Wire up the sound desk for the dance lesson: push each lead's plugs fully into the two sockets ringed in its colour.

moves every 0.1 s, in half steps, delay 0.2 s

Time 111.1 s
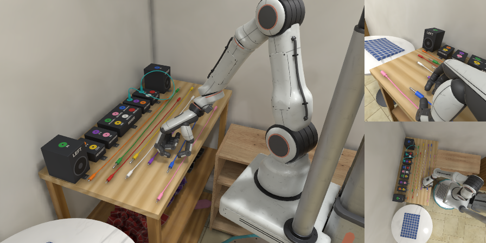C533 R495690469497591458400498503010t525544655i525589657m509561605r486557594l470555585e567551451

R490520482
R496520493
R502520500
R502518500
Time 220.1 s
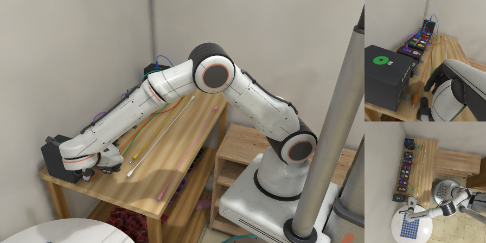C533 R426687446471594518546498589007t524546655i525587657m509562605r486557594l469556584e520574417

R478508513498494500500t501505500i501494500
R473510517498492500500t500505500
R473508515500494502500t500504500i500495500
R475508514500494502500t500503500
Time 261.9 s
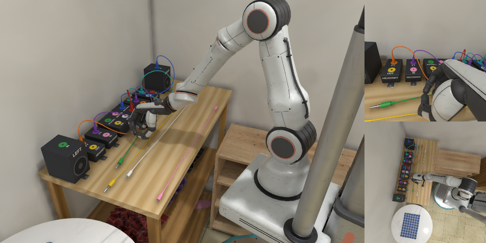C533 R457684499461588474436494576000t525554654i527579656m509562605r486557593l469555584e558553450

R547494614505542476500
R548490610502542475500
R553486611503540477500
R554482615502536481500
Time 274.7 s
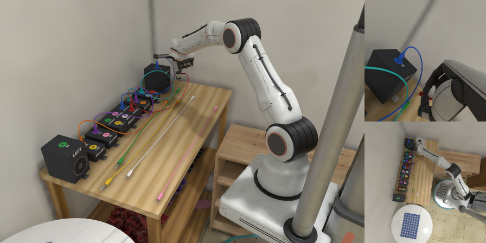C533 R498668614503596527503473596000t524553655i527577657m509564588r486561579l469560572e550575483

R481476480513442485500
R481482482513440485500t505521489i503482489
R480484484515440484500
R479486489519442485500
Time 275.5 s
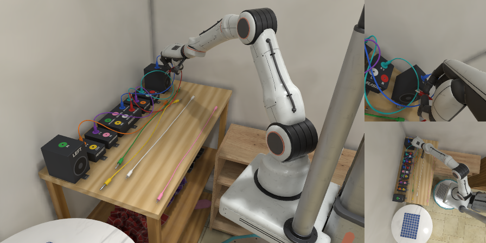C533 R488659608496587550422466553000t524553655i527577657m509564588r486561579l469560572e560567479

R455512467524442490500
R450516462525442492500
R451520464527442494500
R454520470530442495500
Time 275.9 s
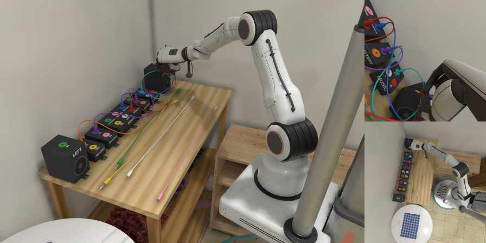C533 R479659603480577560405469508000t524553655i527577657m509564588r486561579l469560572e561569482

R461520480532444497500
R470516493535448500500
R478514501537452502500
R485512508538458503500
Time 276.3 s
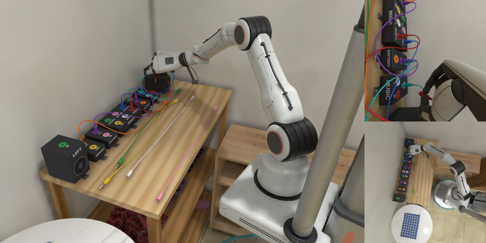C533 R466663597454562564412479457000t525553655i527577657m509564588r486561579l469560572e559578491

R492514510534466504500
R498516511528474504500
R500520510521480503500
R501524506517486504500t503521489i504479487
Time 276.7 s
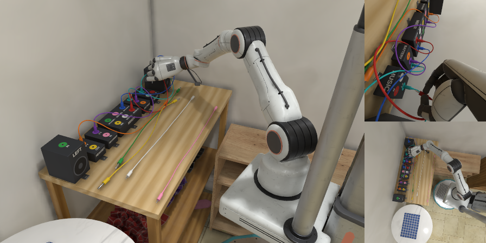C533 R462665598437546562427492432000t525553655i527577657m509564588r486561579l469560572e558586497

R502516501
Rt503520490i504481488
R501496498500500500500t502517492i503484491
R500498498t502513494i503487493m500501499r499501499l500500499
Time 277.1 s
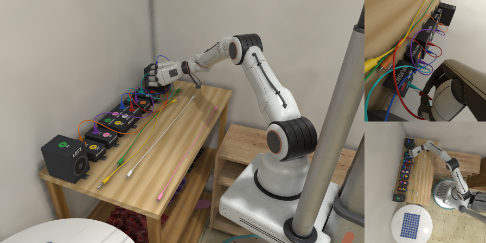C533 R462669599429536560435499424000t524553655i526577657m509564588r486561579l469560572e558593501

Rt501510495i501489494
Rm501500500
Rt502511495m500499501l501500501
hold
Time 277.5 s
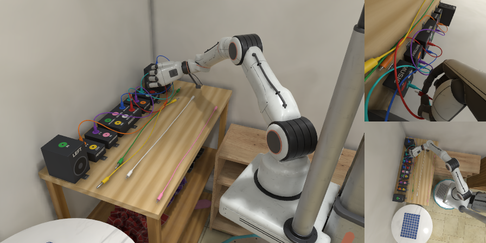C533 R462669600429536560435499424000t524553655i529577658m509565588r485562578l468560571e558593501

hold
hold
hold
hold
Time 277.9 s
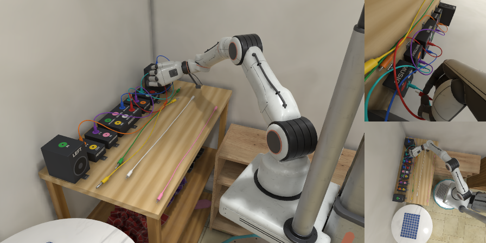C533 R462669599429536560435499424000t523552655i526577658m509564588r485562579l468560572e558593501

hold
hold
hold
hold
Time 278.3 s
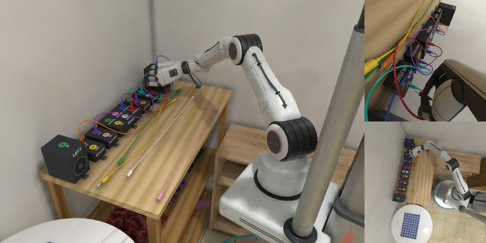C533 R462669599429536560435499424000t523552655i526577658m509564588r485562579l468560572e558593501

hold
R501510498502500501500
R501522496505500503500
R501530496505500503500t502512494i502488493r500500501
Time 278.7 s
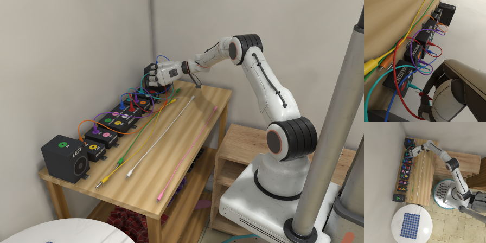C533 R462669599429536560435499424000t523552655i526577658m509564588r485562579l468560572e558593501

R501526496505500503500i502489494
R501522496t502511495
R500514498
R500508498
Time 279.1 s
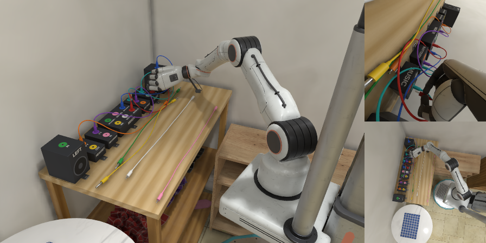C533 R462675599428533561435501424000t523552655i526577658m509564588r485562579l468560572e558596503

R501508498
R501506498
R501506498
hold
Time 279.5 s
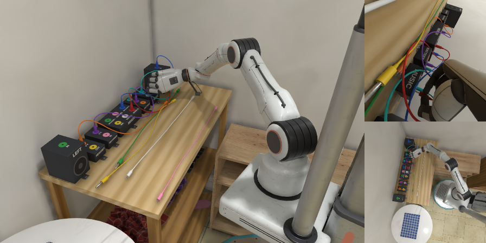C533 R461677599428533561435501424000t523552655i526577658m509564588r485562580l469560572e558598503

R501502498
hold
hold
hold
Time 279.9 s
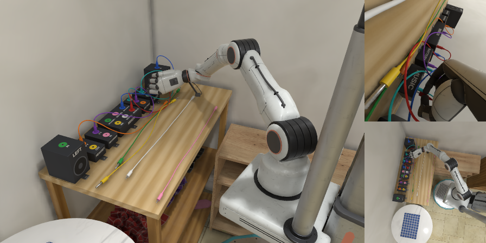C533 R462679599428533561435501424000t523552655i526577658m509564588r485562580l469560572e557598504

R503500497t503514493i503486492
R507502494t503515493
R507506494
R508508498t503518491i503483490
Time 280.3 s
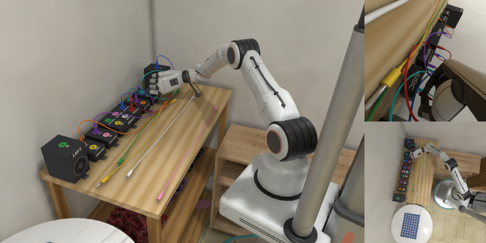C533 R462679599428533561435501424000t524552655i526577658m509564588r485562580l469560572e558598504

R506510499t504521489i504480487
R504512499t504523487i504477485
R502516500t505526485i506474483
R504518499t505529483i506472481
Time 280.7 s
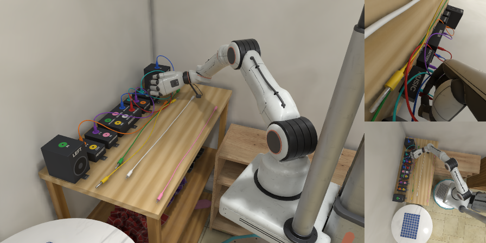C533 R462680599428532561435501424000t523553656i526578658m509564589r485562580l469560572e558598504

R504520499t506530482i506471479
R504518499
R503520497
hold
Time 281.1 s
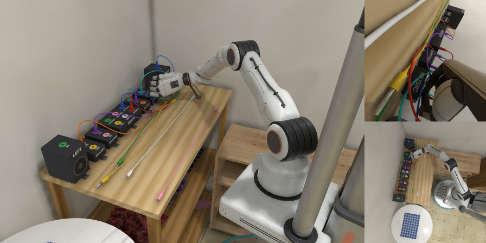C533 R462682599428532561435501424000t522554656i526578659m509564589r485562580l469560572e558600504

hold
R503510497
R503500495
R501498496
R501496498
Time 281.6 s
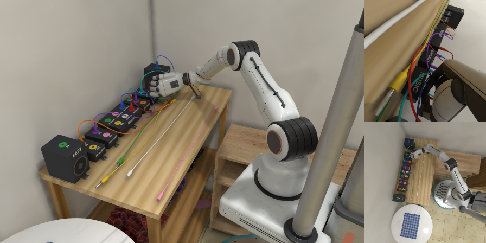C533 R462682599428533561435500424000t522554656i526578659m509564589r485562580l469560572e557600504

hold
R503496497
hold
hold
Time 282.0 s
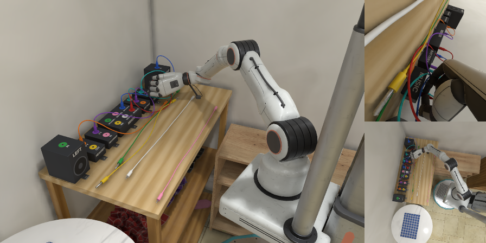C533 R462682599428533561435500424000t522554656i526578659m509564589r485562580l469560572e558599504

R501498498t506526484i506473481m500500502r500499501l501499501
Rt504514491i503487490m500499507r500500504l502497503
Rt503499498i500503496m500499508r501495508l501498506
R503498497t502493499i499509498m500499508r500498507l501498507
R512492489498502500500t501492500i497510499m500500509l500499505
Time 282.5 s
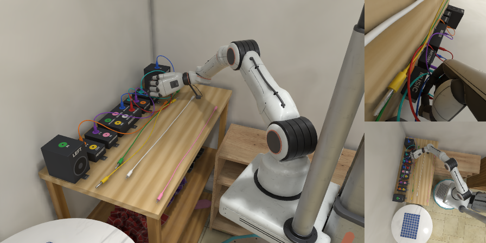C533 R462681599428533561435500424000t523554655i527578658m509563593r486561582l469557574e558599504

R522482480494504499500t500493500i498509501m500499508r500500503
R529476473483508498500t500498500i499503500m500499505r500500503l500500502
R534478469470514495500i500499500m500500503r500500503l501500502
R536482469459520493500r500500503l501500502
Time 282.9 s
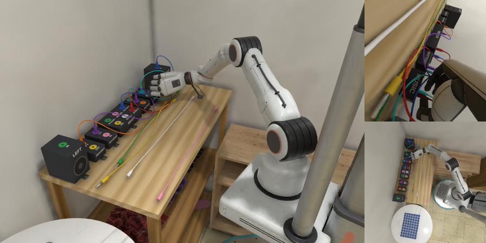C533 R467679595430537562432496426008t524546654i525589656m509562604r486558590l469556581e560593502

R536484469454526494500l501500502
R534490469452530495500r500499502l500500502
R534492471454534494500i500499500
R532494478456538496500
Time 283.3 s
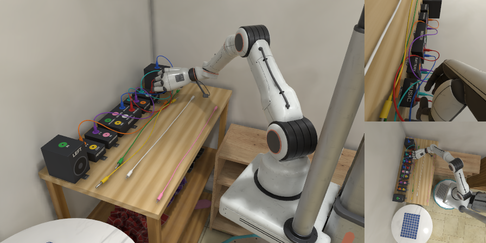C533 R475678589444560557420477445007t525546655i525588656m509562605r486558593l470556583e563582495

R529494485458540495500
R529496493460544497500
R529498499464546496500
R528500504469548497500
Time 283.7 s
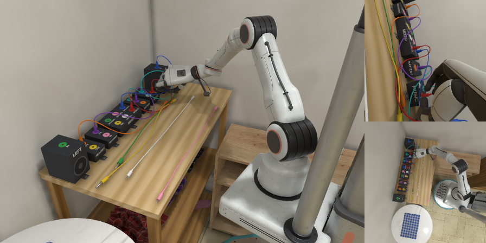C533 R482678586460576550409468476007t525546655i525587657m509562605r486557593l469556584e564575489

R526500506470550497500
R528500506472552496500
R528500506475552498500
R527500502477554499500
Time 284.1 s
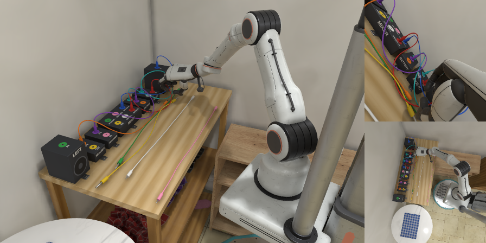C533 R489679586478589540407468519007t525546655i525587657m509562605r486557593l469556584e564569483

R529502499477556499500
R528500496480556501500
R529500493480556503500
R529500491482558502500
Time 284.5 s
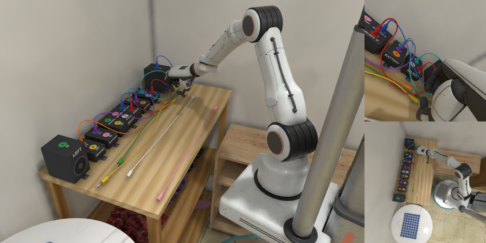C533 R496681586492595529424475560007t525546655i525587657m509562605r486557593l469556584e563565477

R531500491484560502500
R532502488486558503500
R533500490489558505500
R532500488491560506500
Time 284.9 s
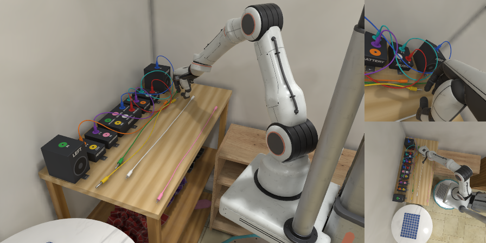C533 R503682584498599517458484589007t525546655i525587657m509562605r486557593l469556584e561562473

R534502486491562506500
R535504484493562506500
R537504483497560505500
R537506481499562506500
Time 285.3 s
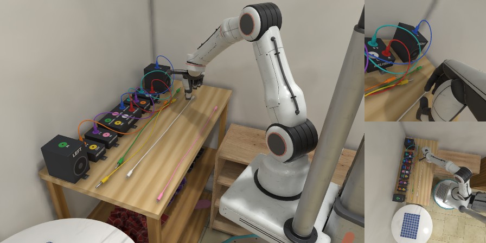C533 R510682581498599510503490599007t525546655i525587657m509562605r486557593l469556584e559561470

R536506479500562508500
R536508477502562508500
R538508477505560505500
R538508479508562506500
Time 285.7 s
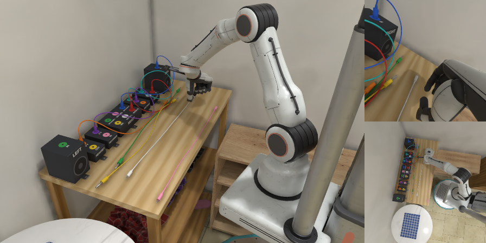C533 R519684576495599512554492584007t525546655i525587657m509562605r486557593l469556584e556562469

R538506479510562508500
R540508476510562508500
R540508476512560507500
R538508477514562507500
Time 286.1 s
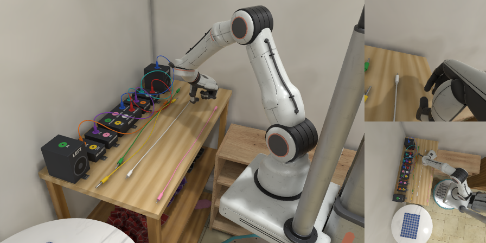C533 R527685573496598521583492555007t525546655i525587657m509562605r486557593l469556584e553564470

R536508477514560507500
R533508476514556505500
R530508479513552503500
R526510481511544504500
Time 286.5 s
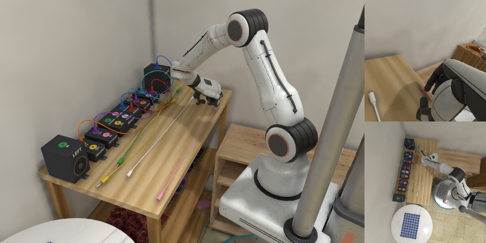C533 R535687568501595532599495511007t525546655i525587657m509562605r486557593l469556584e551566473

R522510487511538502500
R521512491509530502500
R516512496506522501500
R510506498502512500500
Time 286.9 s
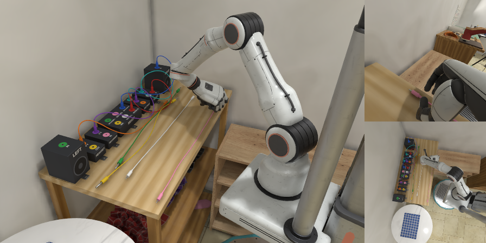C533 R541688565511591539598497479007t525546655i525587657m509562605r486557593l469556584e549570476

R503502497500504500500
hold
hold
R500498500500500500500
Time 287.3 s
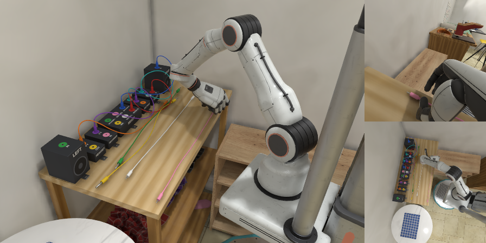C533 R543690565514591540596498471007t525546655i525587657m509562605r486557593l469556584e548572478

hold
R504500507
R511504520500504500500
R515508529500506500500
R514510532500506502500
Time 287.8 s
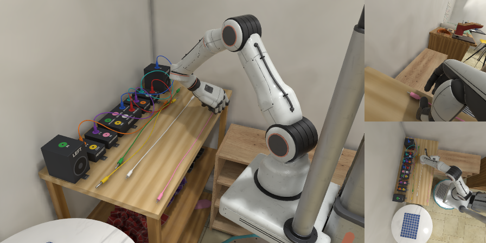C533 R543690566514591540596498471007t525546655i525587657m509562605r486557593l469556584e548572479

R509510522
R506514509
R502518500
R500518498
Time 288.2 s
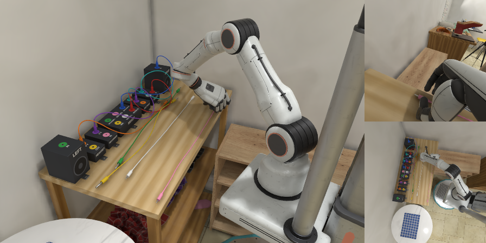C533 R545692572515591539594499467007t525546655i525587657m509562605r486557593l469556584e548576483

R500516498
R500514498
R501510498
hold
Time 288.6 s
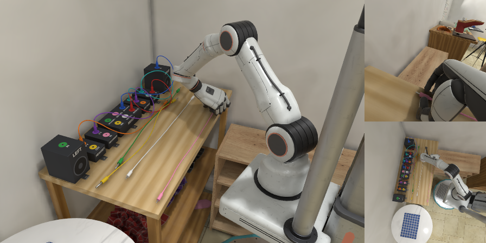C533 R545696572515591539595499467007t525546655i525587657m509562605r486557593l469556584e547578485

hold
Rt499500501
hold
Ri500499500
hold
Rt499504500i500495500
R502500500
Ri501495500
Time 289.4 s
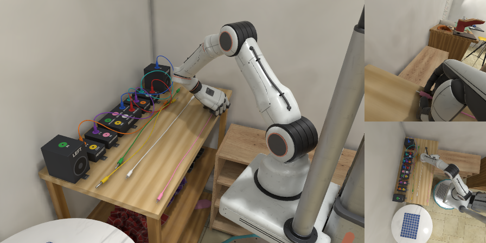C533 R545697572514591540595499468006t525547654i525587657m509562605r486557593l469556584e547579485

R503500497t500503500i501495500
Ri501495500
Rt500503500i500495500
Rt500502499i500497498m500500499
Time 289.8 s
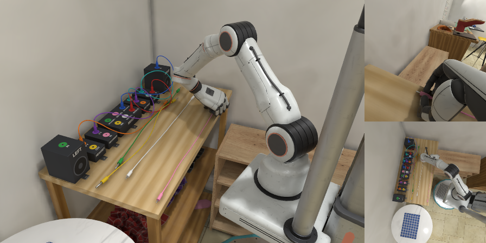C533 R545697572515591540595499468000t525551654i526581657m509562605r486557593l469556584e547579485

Rt501510495i502490494m500500496r500500497l501500497
Rt502517491i503484489m500499495r500500496l501501496
Rt502518490i503483489m500500495r500500496
Rt503519491i504482490m500500495r500500496l501501496
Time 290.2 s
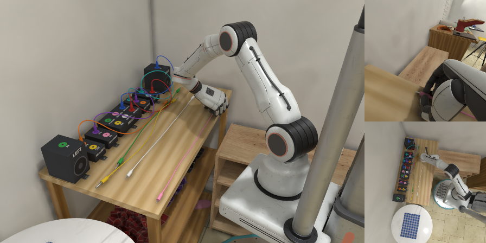C533 R545698572515591539595499467000t525552654i526578656m509562603r486557592l470556583e547579485

Rt502515493i503485492m500500496r500500496
Rt501511495i499489494m500500496r500501496l501501497
Rt502513494i502487493m500500496r500501496l500501497
R498486499500498500500t503516492i502485491m500500496r500501496l500501497
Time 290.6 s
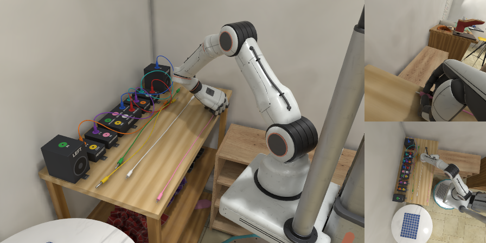C533 R545697572515591539595499467000t524553654i527578656m509562597r486557587l470557578e547579485

R494460499498492500500t503518491i503483490m500500496r499501496l500501497
R482444500492480502500t503517492i503485491m500501496r499501496l500501497
R465448498486464503500t502514493i502486492r499501497
R452462497482450502500t503516492i501484491m500502498r500502498
